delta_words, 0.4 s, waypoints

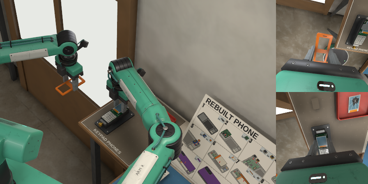R -7 1365 1165, 0 100 0, 69 0 -72, 33. L -201 1303 1221, 0 100 0, 69 0 -72, 48. Camera 1423, 3 74 67, 100 -5 0

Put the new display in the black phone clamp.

R down 2 close 33 L right 0 tipaway 0 close 10
